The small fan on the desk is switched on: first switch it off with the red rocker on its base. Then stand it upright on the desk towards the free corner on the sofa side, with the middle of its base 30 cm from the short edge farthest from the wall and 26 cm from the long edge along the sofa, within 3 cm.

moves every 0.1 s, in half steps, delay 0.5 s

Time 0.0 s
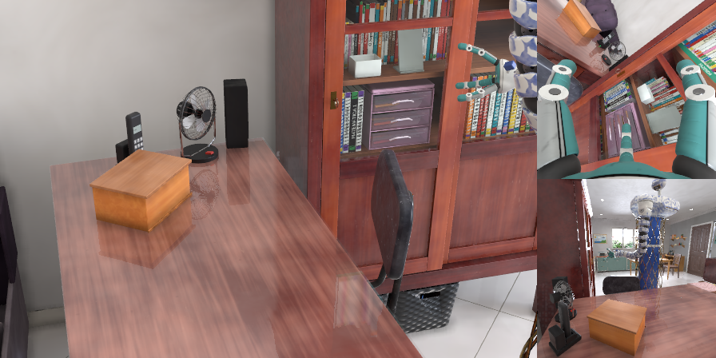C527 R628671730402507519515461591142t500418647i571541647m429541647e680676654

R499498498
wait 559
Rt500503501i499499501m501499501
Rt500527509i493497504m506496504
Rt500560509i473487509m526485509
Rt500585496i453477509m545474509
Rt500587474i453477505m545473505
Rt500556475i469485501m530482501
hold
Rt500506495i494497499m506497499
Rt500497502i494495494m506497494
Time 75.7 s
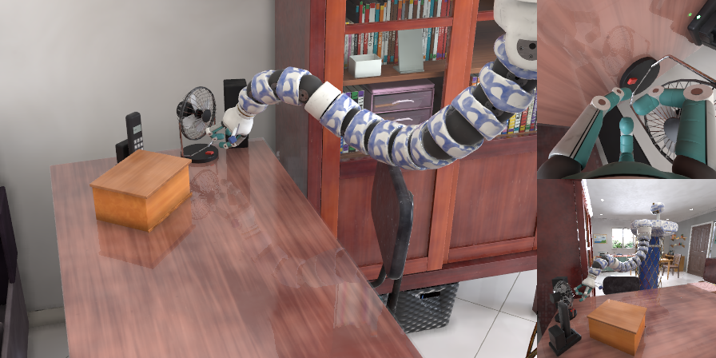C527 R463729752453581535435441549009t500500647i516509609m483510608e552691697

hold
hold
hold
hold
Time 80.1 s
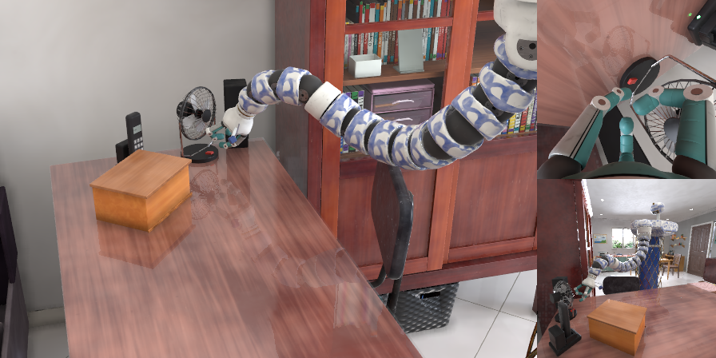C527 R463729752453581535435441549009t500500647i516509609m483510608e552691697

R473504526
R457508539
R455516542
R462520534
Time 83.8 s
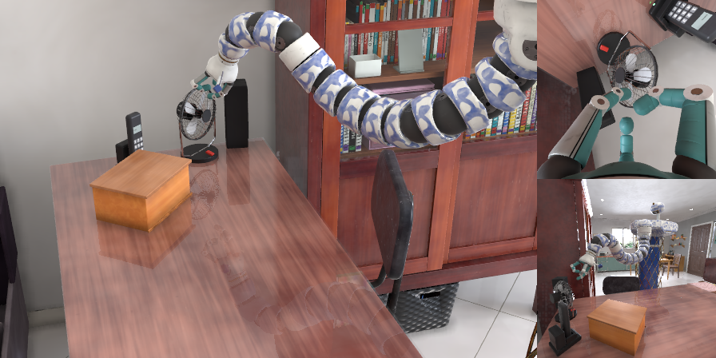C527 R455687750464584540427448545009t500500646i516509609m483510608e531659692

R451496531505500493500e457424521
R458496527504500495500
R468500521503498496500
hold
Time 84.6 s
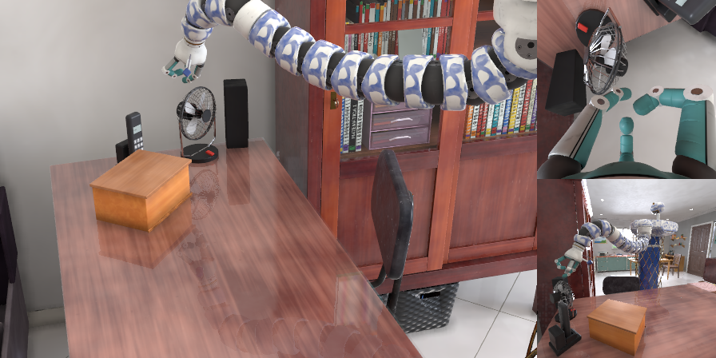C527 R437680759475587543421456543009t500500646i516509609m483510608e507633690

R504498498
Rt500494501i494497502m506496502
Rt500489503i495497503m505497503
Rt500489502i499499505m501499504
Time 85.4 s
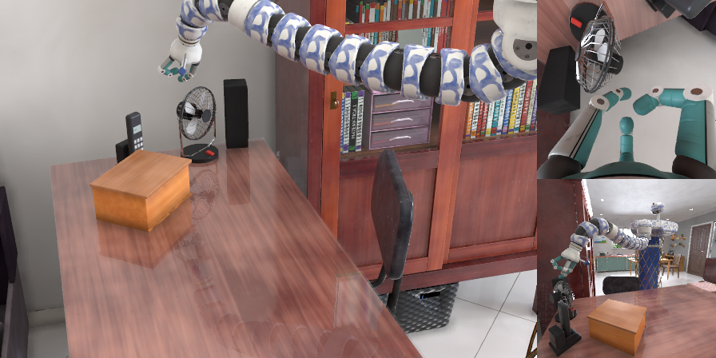C527 R434680761475587544420456541008t500499647i515509609m485509609e505627691

Rt500475500i502501505m498501505
Rt500478498i502501505m498501505
Rt500480496i502501505m498501505
Rt500482495i502501505m498502505
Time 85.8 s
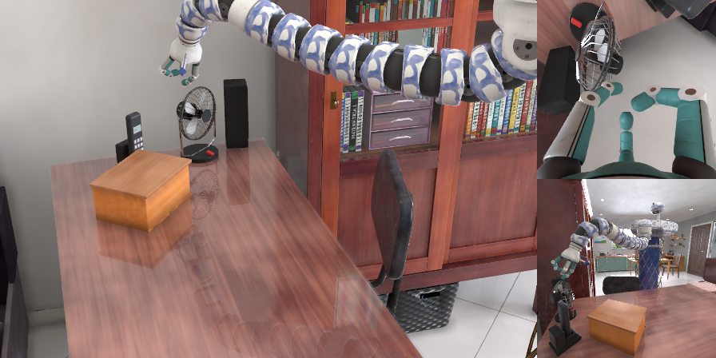C527 R434680761475587544420456541019t500481651i514508616m485508615e505627691

Rt500483494i503502505m498502505
Rt500483493i503502505m498502505
Rt500486494i503502505m497501505
Rt500491496i503502505m497501505
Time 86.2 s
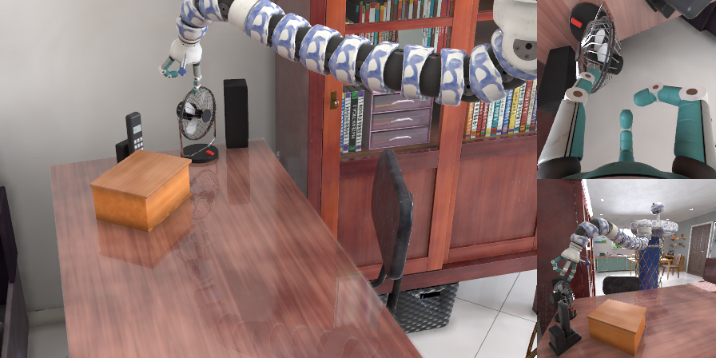C527 R434680761475587544420456541047t500444655i517510623m483509621e505627691

R502498499503500501500i503502504m497502504
R503500501i504502504m497502504
R505506502504500498500i504502504m497502504
R506512503504500498500i504502504m496502504
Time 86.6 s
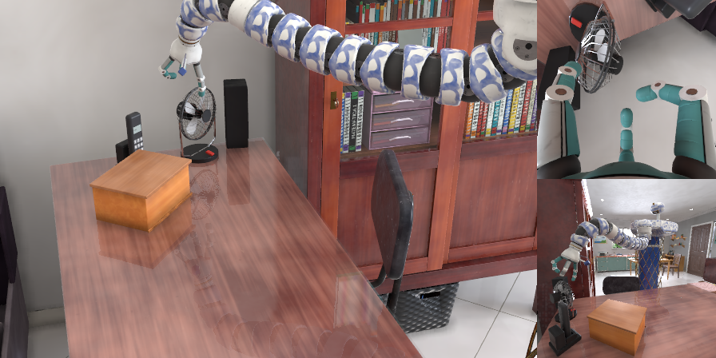C527 R434680761475587544420456541067t500421648i520512629m481512628e505627691

R507520505504500495500t500497499i504502504m496502504
R509528509506500494500t500496499i504502504m496502504
R511536512510500493500t500496499i504502503m496502504
R514546513511500492500i504502503m496502504
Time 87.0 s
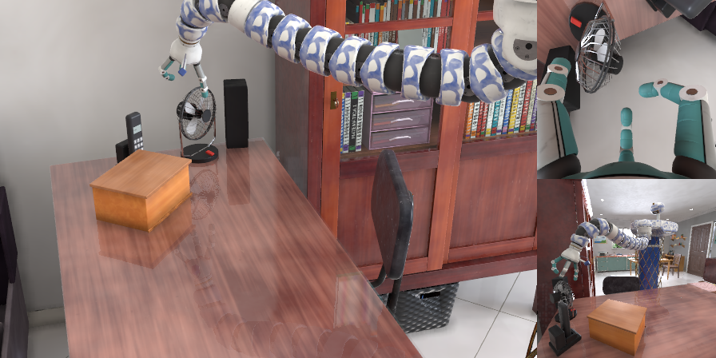C527 R434681761475586544420456541079t500412644i524514635m477513633e505628691

R515552515513500491500t500501500i504502503m496502503
R516552517513502491500t500502500i504503503m496503503
R515546515511502492500i504503503m495503503
R511540512511500494500t500499499i504503503m495503503
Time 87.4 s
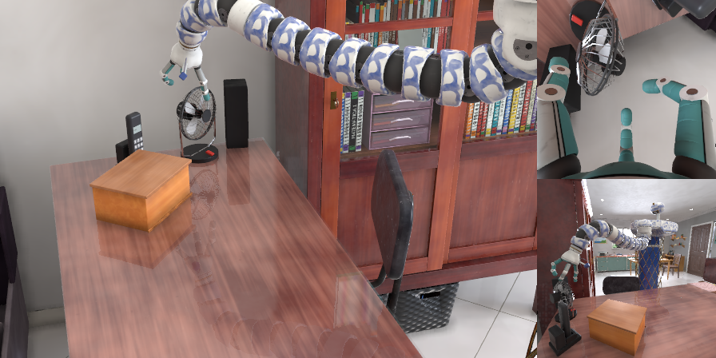C527 R435684762477586546419457540089t500409643i529517640m472516639e505629691

R511530508509500495500m496503502
hold
R507506501
hold
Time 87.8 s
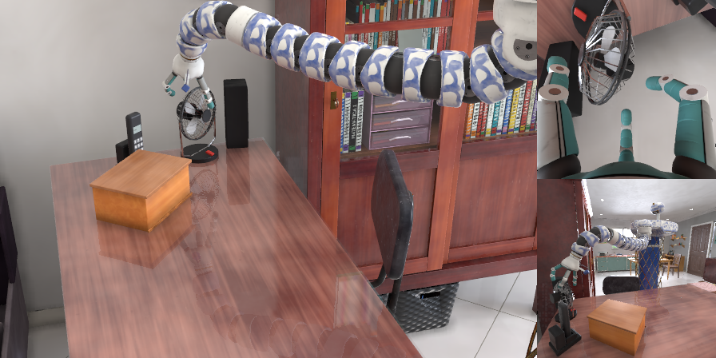C527 R436692765482584551417459538096t500409643i535520644m467519643e504634689

hold
hold
Rt500509503i491494500m509494501
Rt500518507i494496503m506496503
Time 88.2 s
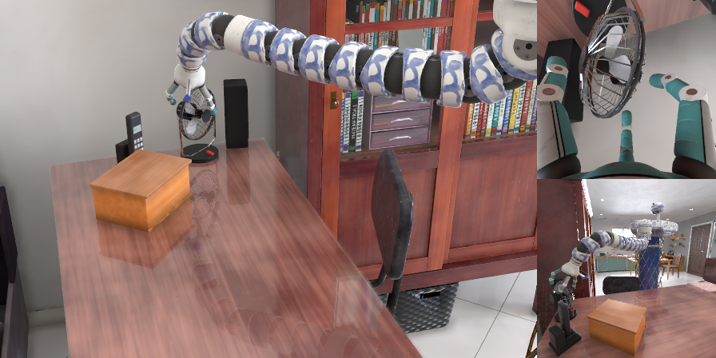C527 R437697767484582555416459536104t500408642i539523647m462522646e503637689

Rt500526509i491494501m508495502
Rt500527506i490494500m510494500
Rt500529504i488493498m512493499
Rt500530501i488493498m512493498
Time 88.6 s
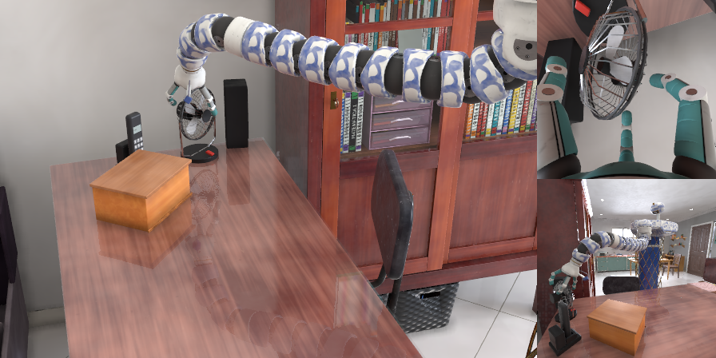C527 R438698767484582556416459536104t500408642i538523647m462523646e503637688

Rt500532500i488491497m511491497
Rt500532499i491490498m508489497
Rt500532498i495491498m504487498
Ri497491499m502487498
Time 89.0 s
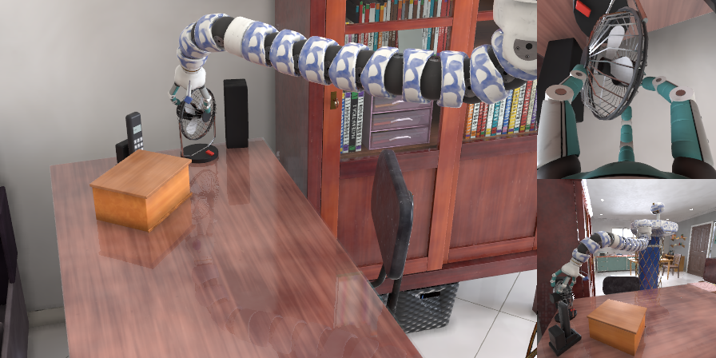C527 R438698767485582556416460536071t500434651i528517648m472517648e503637689

Rt500531498i498491499m501487499
hold
hold
hold
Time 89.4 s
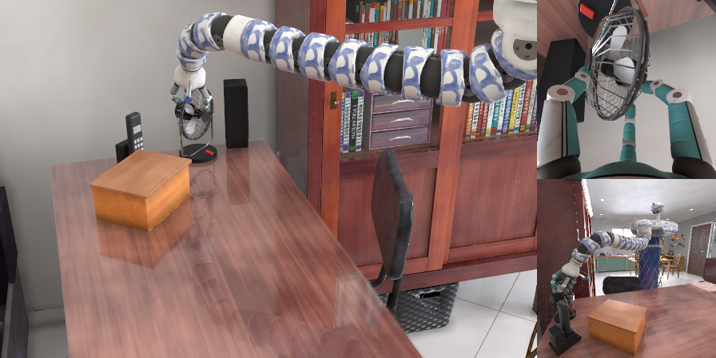C527 R438698767486582555416461536063t500439651i523518648m478520648e503635689

R505492493500500500500
R511486483495500496500
R519478472493500490500e495484496
R525472462490500485500
R529470453488500482500
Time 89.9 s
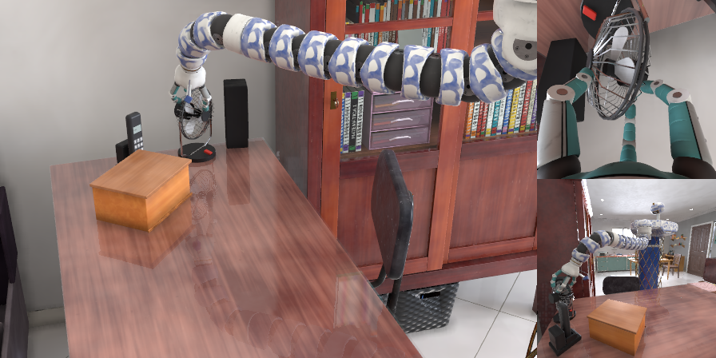C527 R438698767486582555416461536063t500441651i524518648m478521649e503634689

R532464449489500479500
R534462448489500479500e490432490
R535462450491500482500
R533464455492500486500
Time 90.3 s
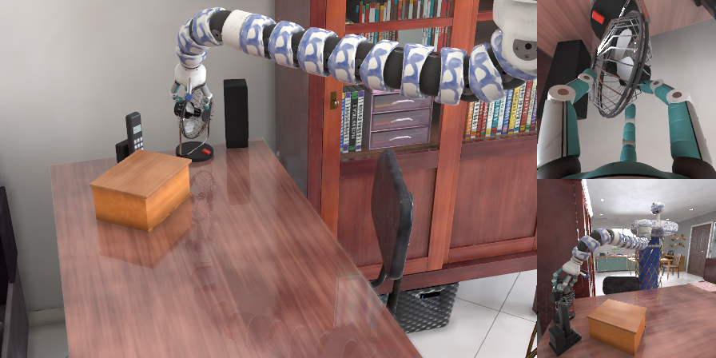C527 R439696765488584554415464537061t500445651i524518649m478521649e503632689

R531472461494500489500
R524474473496500493500
Re500598479
R506488494
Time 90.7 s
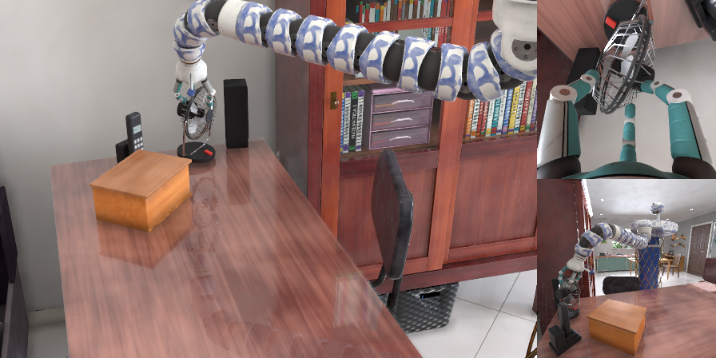C527 R443692758498588548411476539059t500448652i524519649m478520649e501624687

hold
R506484494
hold
hold
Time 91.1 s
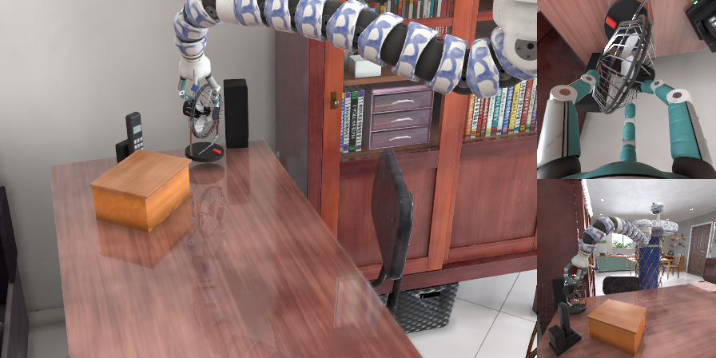C527 R447689752502589545410482540059t500448652i524519649m478520649e500610684

hold
R505494497
R504486495
R503474496e497466504
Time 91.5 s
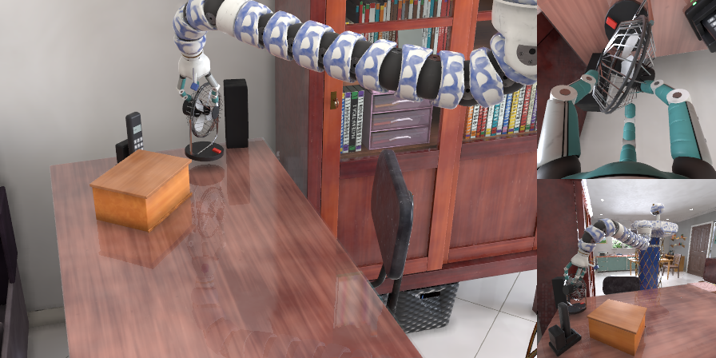C527 R447689752502590544410483540059t500448652i524519649m478520649e500624681

R503456496e497446506
R504438498e498428508
R505422497e498418505
R505418497e498414505
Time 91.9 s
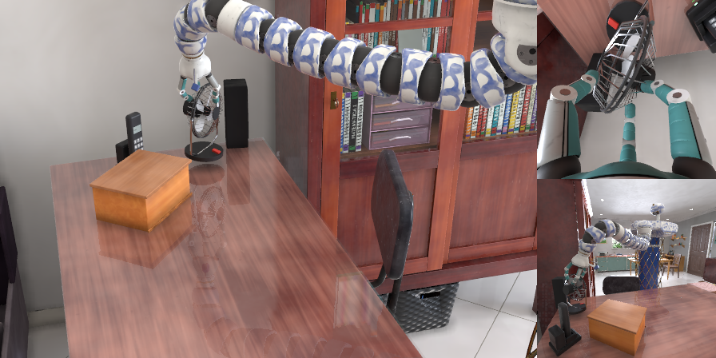C527 R447689752503589545410483540058t500449652i524519649m478520649e500627681

R504422495e498416505
R503428496e497420504
R503430496e498420508
R504430498e498420505
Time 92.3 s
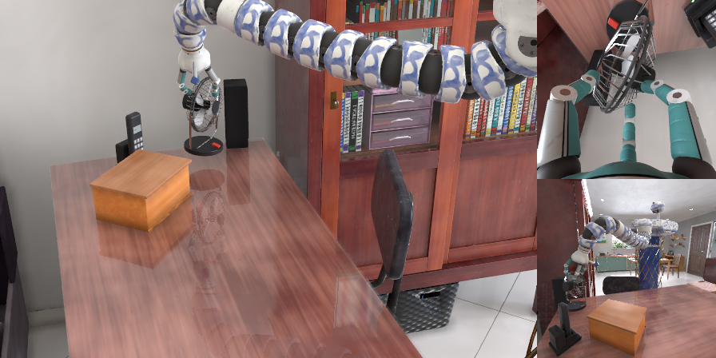C527 R447683752503589545410483540058t500449652i524519649m478520649e500622681

R505436497e498428505
R505450497e498440505
R504468495
hold
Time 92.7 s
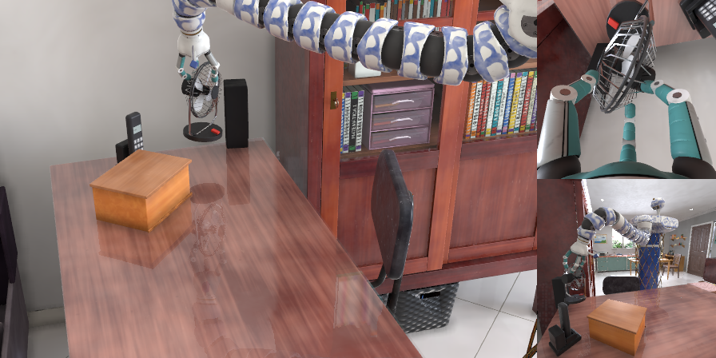C527 R447673752503589545410483540058t500449652i524519649m478520649e500612681

hold
hold
hold
hold
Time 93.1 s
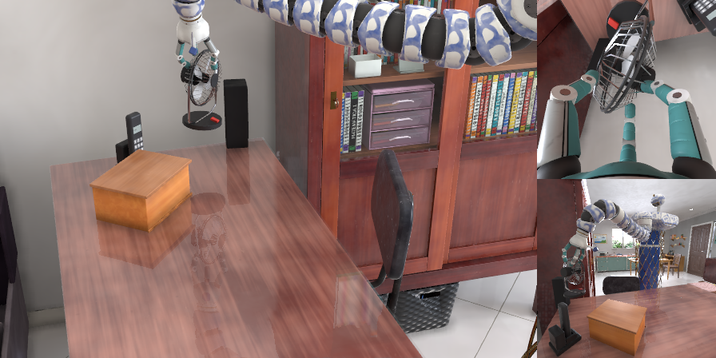C527 R447663752503589545410483540058t500449652i524519649m478520649e500602681

R504492498
Re502508512
Re504516516
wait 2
R504494495
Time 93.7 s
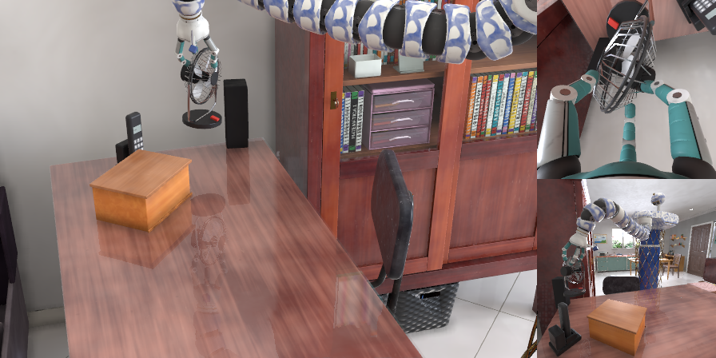C527 R447663752503589545410483540058t500449652i524519649m478520649e500601681

hold
hold
hold
R504492482502496499500
R504492464501492497500
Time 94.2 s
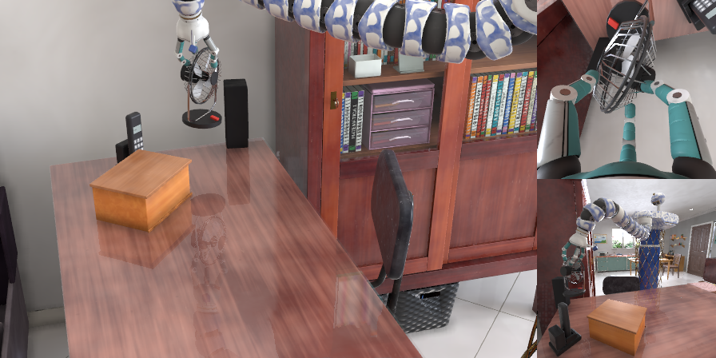C527 R447662752503589545410483540058t500449652i524519649m478520649e500600681

R502492440501486497500e516592492
R503492426502482495500e527584499
R502490406502476495500
R505494373499470494500
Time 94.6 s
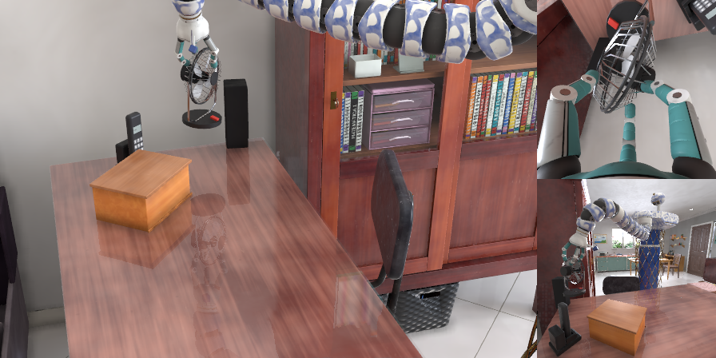C527 R447663752503589545410483540058t500449652i524519649m478520649e500600681

R503490335499462494500
R509490321498458492500
R509492343497462495500e522552393
R510492383497470495500e521524421
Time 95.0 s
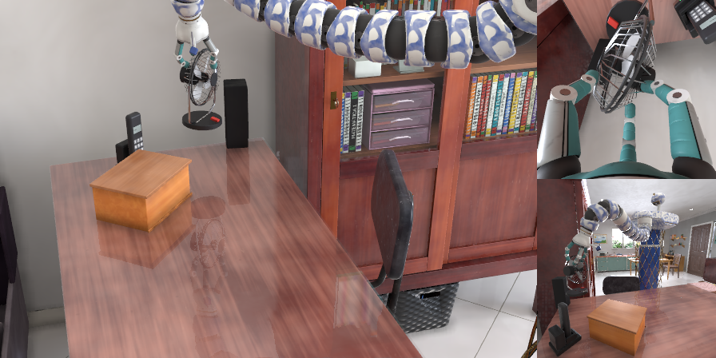C527 R447662748502589546408483535058t500449652i524519649m478520649e501609678

R510492417498476496500e522510443
R507492424500478496500e521504446
R508494412501474497500e523510433
R508492387502466499500e527518406
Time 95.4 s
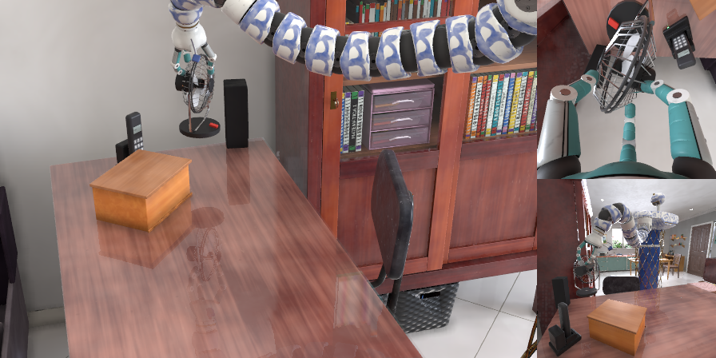C527 R446662728497588547403487519058t500449652i524519649m478520649e503622667

R510490366500458500500e532524381
R514492352500452500500e536524368
R516494347499450498500
R518494347499450498500
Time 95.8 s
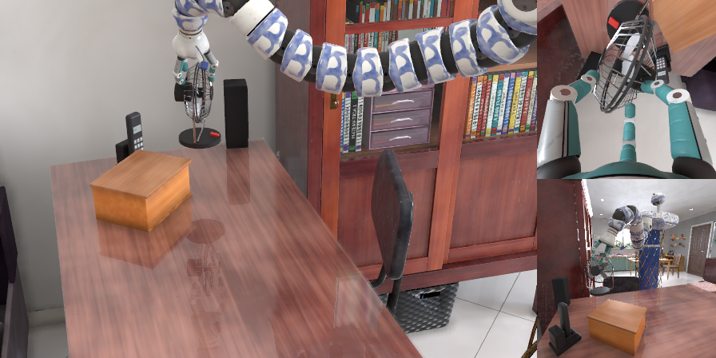C527 R447662713492589545401488504058t500449652i524519649m478520649e507626655

R518496347501450497500
R518496346502450499500
R518494346502450499500
R519498345502450499500
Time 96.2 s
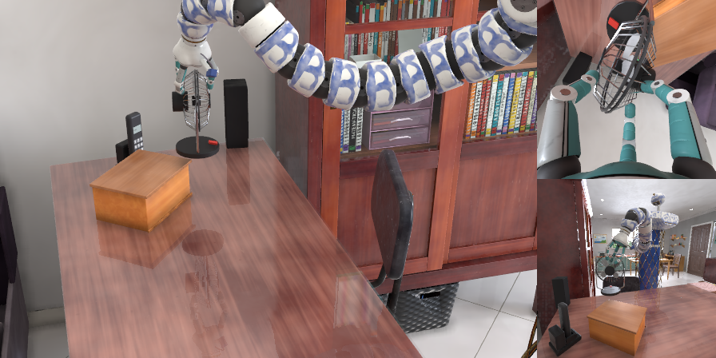C527 R447661694482589543402488484058t500449652i524519649m478520649e512630638

R520496346500452500500
R520496346500452500500
R523500347499450498500
R525502346501450497500
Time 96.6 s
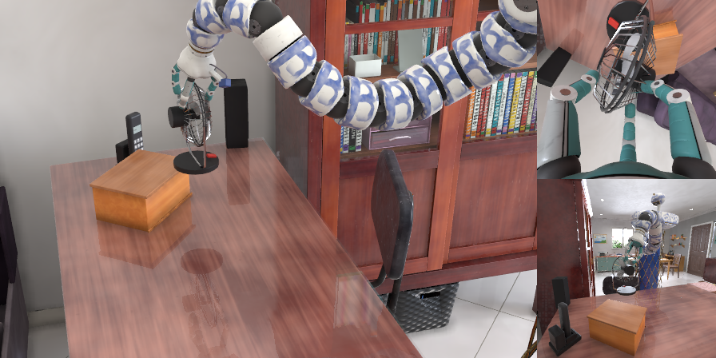C527 R449661671472589537410488458058t500449652i524519649m478520649e519631617

R525500346502450499500
R526500348502450499500
R527502350500450500500
R529506355500452500500e535518420
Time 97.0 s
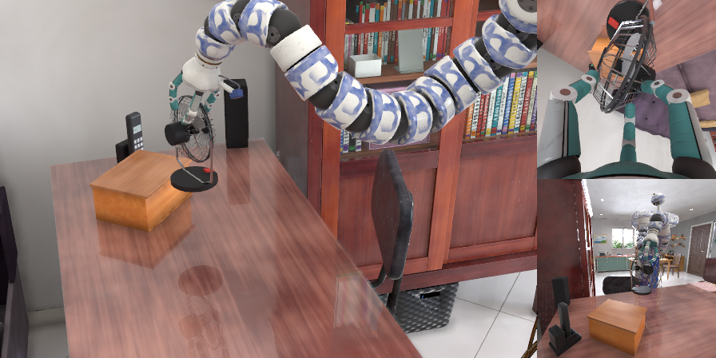C527 R451661647463588528424488436058t500449652i524519649m478520649e528630598

R531508359500452500500
R531508359500452500500e530530429
R533512358502452499500
R535516357500450500500
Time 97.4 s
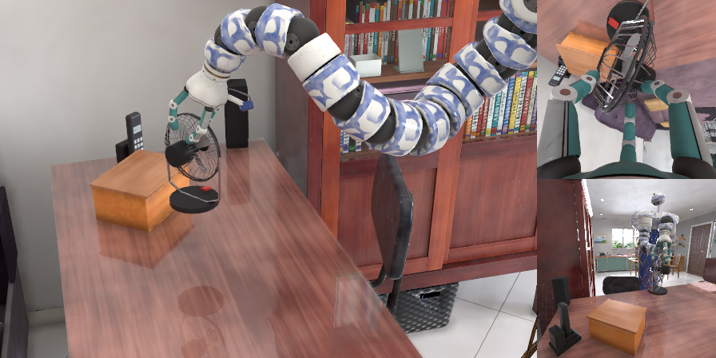C527 R454662624457589517444489418058t500449652i524519649m478520649e536630583

R535522357500450500500
R535532357500448500500
R534544360500450500500
R534556364500458500500
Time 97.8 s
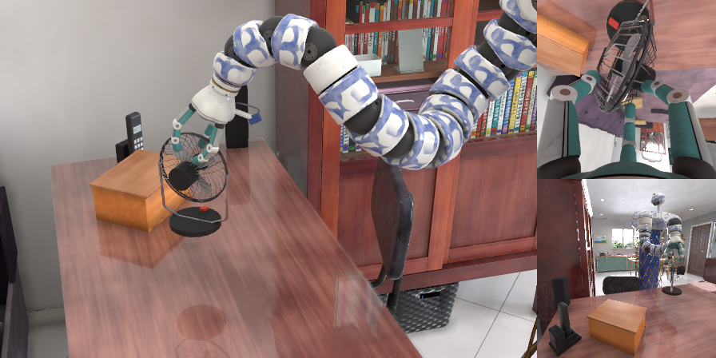C527 R458664602454589506466489407058t500449652i524519649m478520649e542632571

R533562371500468500500
R530568382500476500500
R525568398501482502500
R521566416499486503500
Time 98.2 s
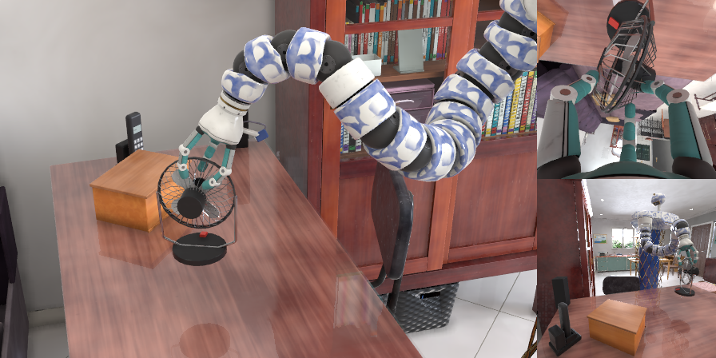C527 R463668579455589493492489401058t500449652i524519649m478520649e549635562

R519558433498490501500
R514546450498492501500
R510536463500494500500
R508522477
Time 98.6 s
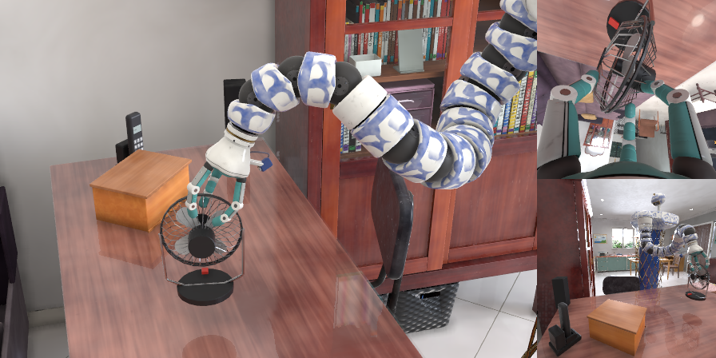C527 R467678559457589485512489401058t500449652i524519649m478520649e557640556

Re485556501
hold
hold
hold
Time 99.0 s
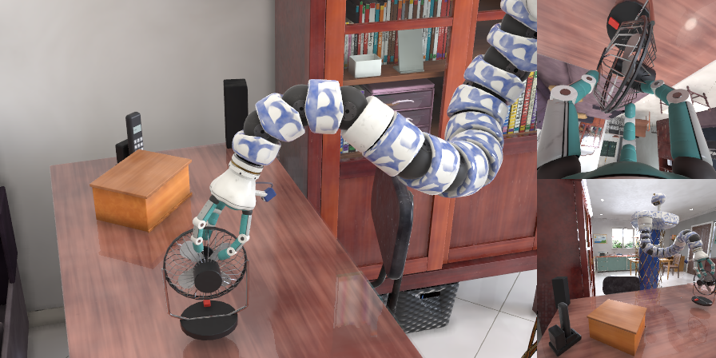C527 R470688547458589482518489402058t500449652i524519649m478520649e562646553

hold
R503494501501500502500
hold
hold
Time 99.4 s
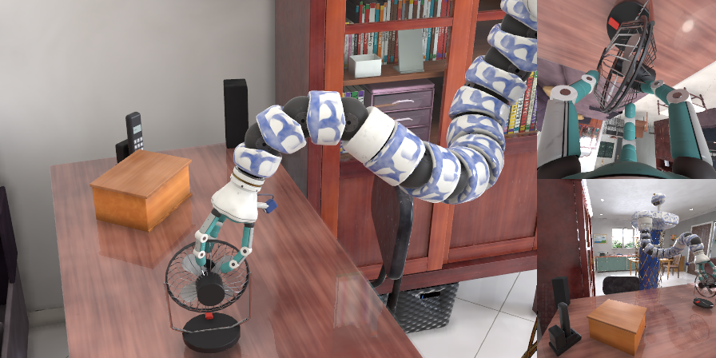C527 R471692544459589481520488403058t500449652i524519649m478520649e562651553

R503504496501500502500
R502514495
R502522495
R503524496503500501500
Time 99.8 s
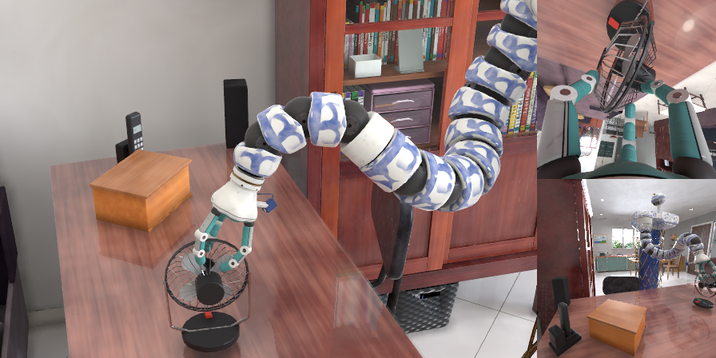C527 R470691545458589481520489403058t500449652i524519649m478520649e561654553

R504522498
R504516498
R504508498501500502500
hold
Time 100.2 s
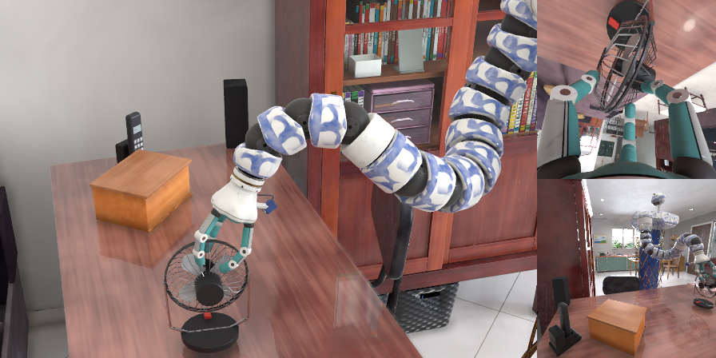C527 R470692544458589481520489403058t500449652i524519649m478520649e561655553

hold
hold
Rt500499499i510506500m491505500
Rt500476496i516509502m484509502
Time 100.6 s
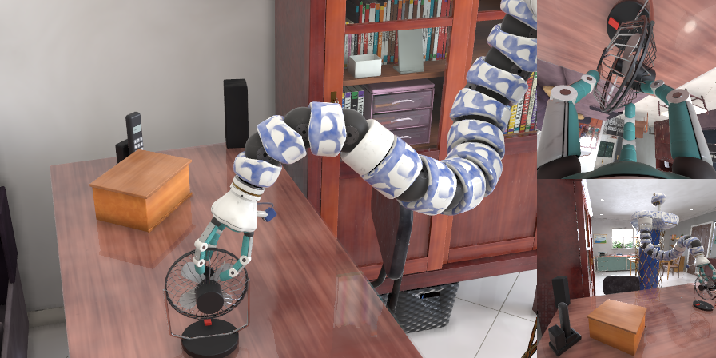C527 R470696544458589482520490403058t500449652i524519649m478520649e561658553

Ri517508502m483509502
R502500499t500477495i517507500m482507501
Rt500487497i516506499m484505499
Ri513504498m487502498
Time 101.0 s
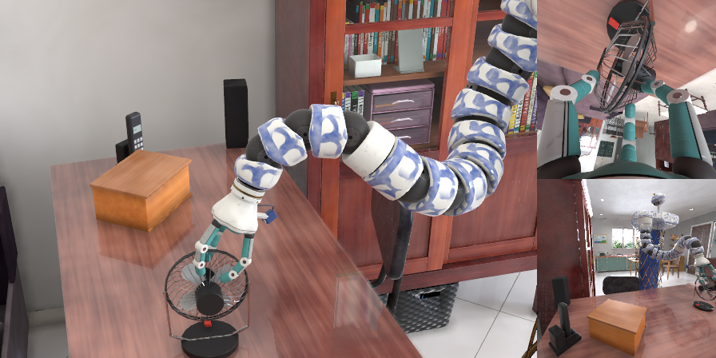C527 R470697544458589482520490403059t500449652i524520649m477521649e562658553

Rt500494499i511504497m490502497
Rt500494498i508502497m491502496
Rt500494498
Rt500494498
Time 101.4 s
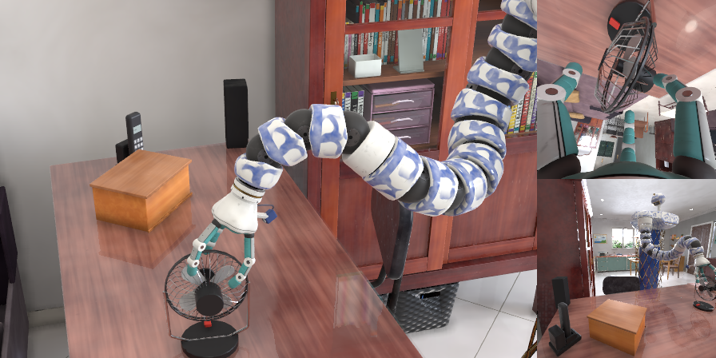C527 R470697544457589482520490403100t500425648i541528651m460530651e562658553

Rt500497499
hold
Rt500501500
Rt500502500
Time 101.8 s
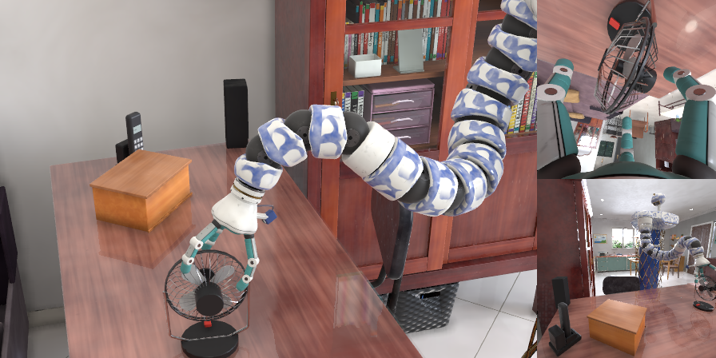C527 R470697544457589482520490403126t500415645i556533648m446532648e562658553

R504496498
R511482499
R519462501
R529442503
R537424505e516454475
R548410506
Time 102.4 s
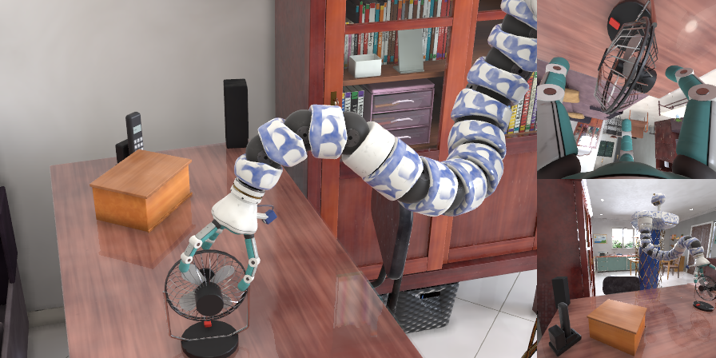C527 R470697544457589482520490403132t500412644i558534647m442534647e562658553

R554398508e531418461
R554398508e529418462
R549402508
R542418507
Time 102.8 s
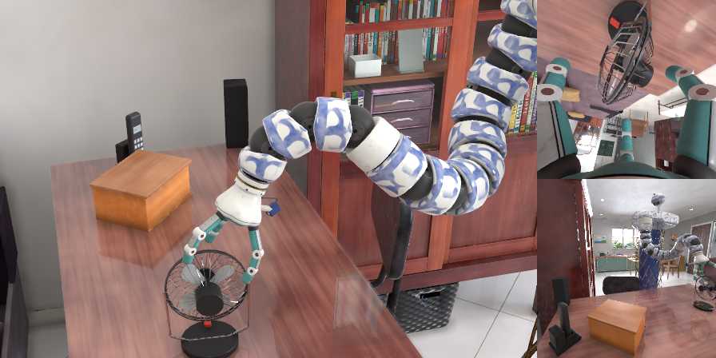C527 R473692544457589482520490403132t500412644i558534647m442534647e563656552

R534434504
R524456503
Re505472493
R507488501
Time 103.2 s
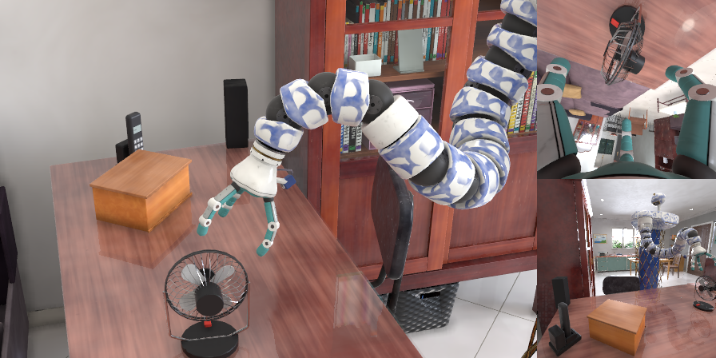C527 R480677545457588482520490403132t500412644i558534647m442534647e567646547

hold
hold
hold
R502498499
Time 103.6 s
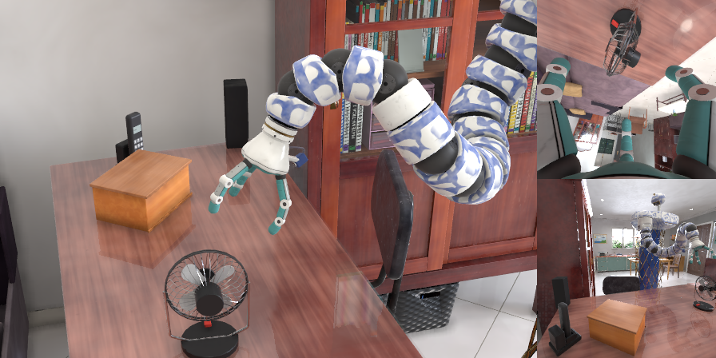C527 R485667546457589482520490403132t500412644i558534647m442534646e569638543

hold
hold
hold
hold
